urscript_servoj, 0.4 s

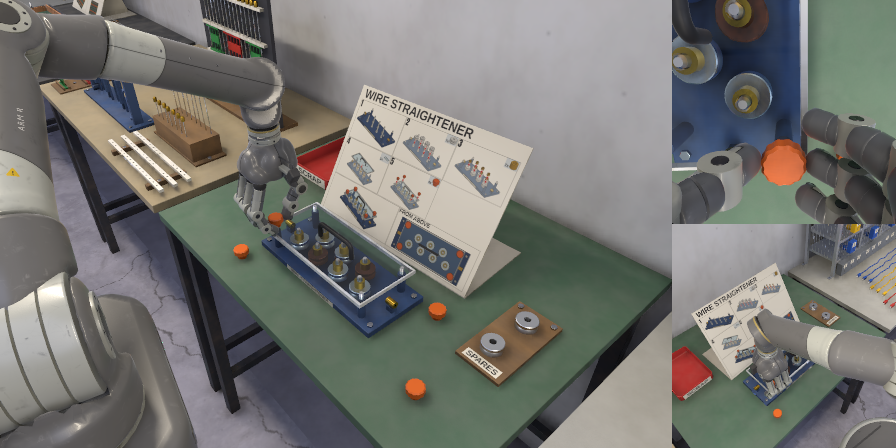R joints -89 60 -63 96 39 75 161, 456 423 94, 0 0 -100, -100 -9 0, 30, tips 0 -28 176, 30 21 178, 0 25 178, -30 20 178. Torso joints 767. Base. Camera 161 -420 725, 37 71 -60, 88 -48 -4
servoj([-1.5480, 1.0504, -1.0955, 1.6799, 0.6769, 1.3037, 2.8100])
rq_move(205)
set_thumb([0.000, -0.028, 0.176])
set_index([0.030, 0.021, 0.178])
set_middle([0.000, 0.025, 0.178])
set_ring([-0.030, 0.020, 0.178])
set_torso([0.767])
set_base([0.000, 0.000, 0.0000])

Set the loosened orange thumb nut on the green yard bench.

servoj([-1.5211, 1.0082, -1.0400, 1.6819, 0.6388, 1.2527, 2.6092])
rq_move(235)
set_thumb([0.000, -0.015, 0.172])
set_index([0.030, 0.018, 0.176])
set_middle([0.000, 0.016, 0.176])
set_ring([-0.030, 0.016, 0.176])
